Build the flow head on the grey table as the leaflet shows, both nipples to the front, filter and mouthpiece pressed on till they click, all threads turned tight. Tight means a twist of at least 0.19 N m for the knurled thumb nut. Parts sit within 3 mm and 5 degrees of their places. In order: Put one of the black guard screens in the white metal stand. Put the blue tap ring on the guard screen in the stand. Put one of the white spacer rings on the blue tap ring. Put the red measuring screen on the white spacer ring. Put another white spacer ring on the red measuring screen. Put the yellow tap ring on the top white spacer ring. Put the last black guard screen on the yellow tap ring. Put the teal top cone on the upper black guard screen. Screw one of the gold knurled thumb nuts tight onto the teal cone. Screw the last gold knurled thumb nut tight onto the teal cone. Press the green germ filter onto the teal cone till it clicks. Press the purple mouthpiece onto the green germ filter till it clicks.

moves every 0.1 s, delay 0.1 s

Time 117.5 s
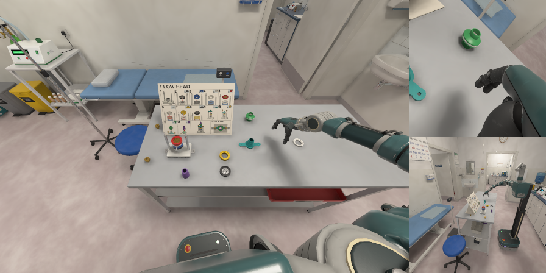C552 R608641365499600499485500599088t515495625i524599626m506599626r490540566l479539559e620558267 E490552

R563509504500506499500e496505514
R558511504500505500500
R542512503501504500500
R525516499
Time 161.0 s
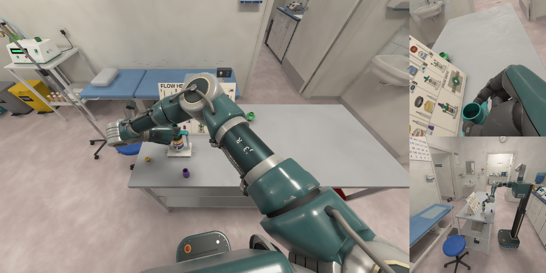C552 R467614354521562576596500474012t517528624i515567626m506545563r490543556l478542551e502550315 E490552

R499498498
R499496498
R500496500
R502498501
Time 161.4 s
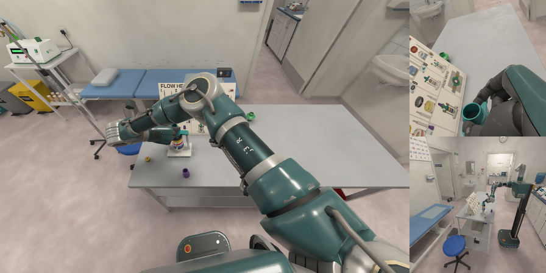C552 R467613354521562576597500474013t516527624i516566626m506545563r490543556l478542551e502549315 E490552

hold
R502499499
hold
hold
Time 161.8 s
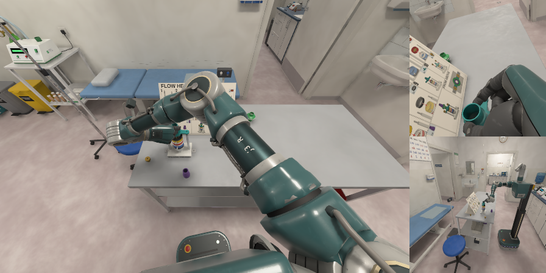C552 R467613355521562576597500474013t516527624i516566626m506545563r490543556l478542551e503549316 E490552

hold
R500500499
R500501499
R500504499
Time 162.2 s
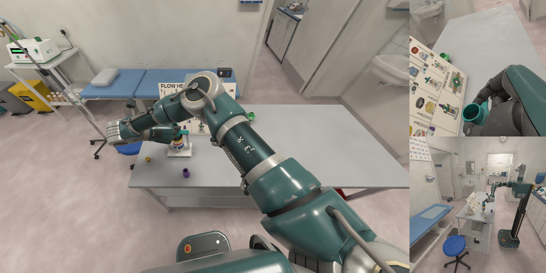C552 R467613355521562576597500474013t516527624i516566626m506545563r490543556l478542551e503549316 E490552

R501505499
R501506499e501509501
R500505499e501510501
R500506499
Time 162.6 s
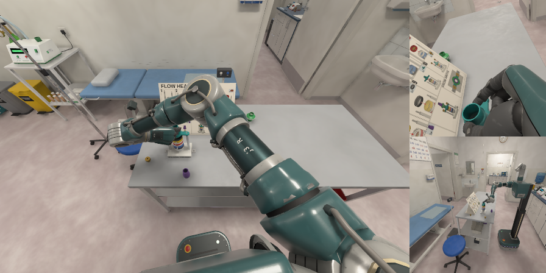C552 R467616355521562576597500474013t516527624i516566626m506545563r490543556l478542551e503553316 E490552

R500506498
R501506498
R501505499
R501505499
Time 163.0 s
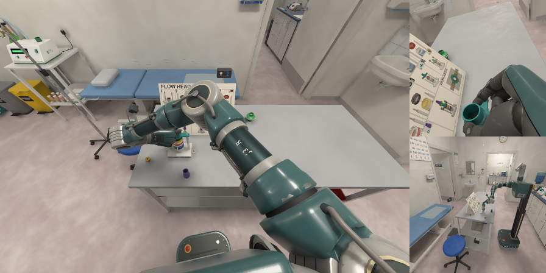C552 R467619355521561576597500474013t516526624i516565625m506545563r490543556l478542551e503554316 E490552

R501506499
R501499500
hold
hold
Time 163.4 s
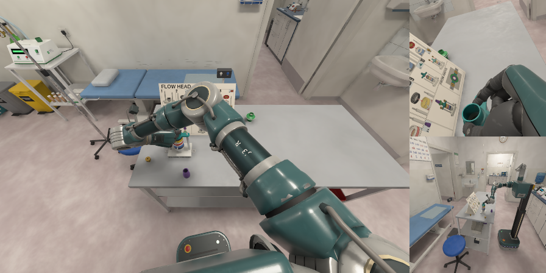C552 R467619355521561576597500474013t515526624i516565625m506545563r490543556l478542551e503555316 E490552

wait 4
R501501499
R501503500500501500500
R501505500
R501507500
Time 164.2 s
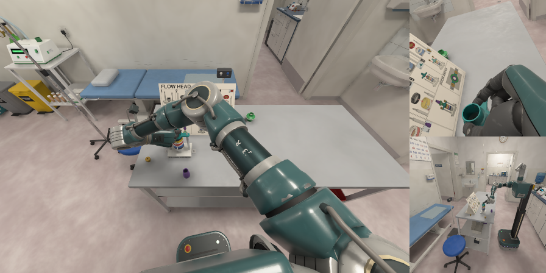C552 R467619355521561576596500473013t516526624i516565625m506545563r490543556l478542551e502555316 E490552

R501507500e501509500
R501500500500500500500e499501500
hold
hold
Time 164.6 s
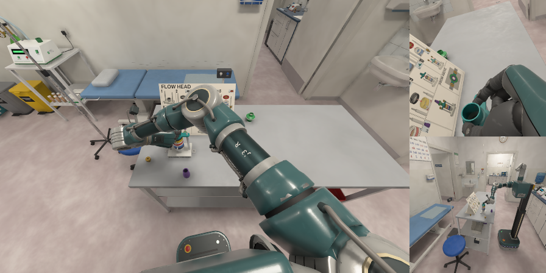C552 R467619355521561576596500473013t516526624i516565625m506545563r490543556l478542551e502555316 E490552

hold
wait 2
R502500500t500516496i501485496
Rt500507498i500493498
Rt501500500i501500500
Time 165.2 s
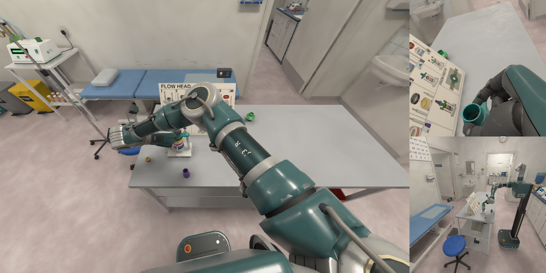C552 R467619355521561576596500473014t515526624i515565625m506545563r490543556l478542551e503555316 E490552

R501500500t501499500i501501500
R501500500t501499500i501502500
Rt500499500i500502500
Rt500497500i500504500
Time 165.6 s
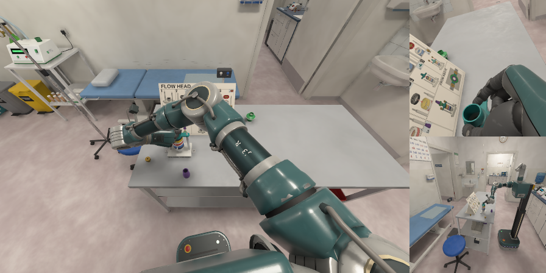C552 R467619355521561576596500473017t515523624i516567625m507545563r490543556l478542551e503555316 E490552

Rt500495500i500506500m500499505r500498504l501498502
Ri499505500m500498507r500499504l500499503
Rt500498500m500499508r500498507l501498506
R500495499t500497500i499504500m500500506l500499503
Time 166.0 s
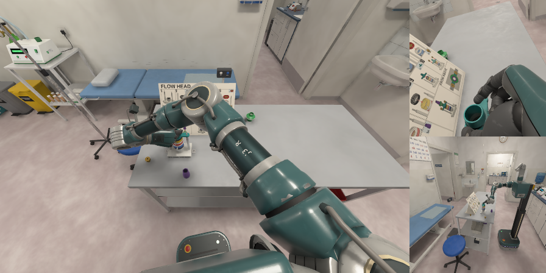C552 R468619355521561576596500473023t515519624i516573625m507543568r490542559l478541553e502555316 E490552

R500486499t500492500i500509500m500501504r500500504l501498503
R500479499t500490500i500512500r500500502l500499503
R500477499t500492500i500509500r500500502e499479499
R501482498m500500501e498480498
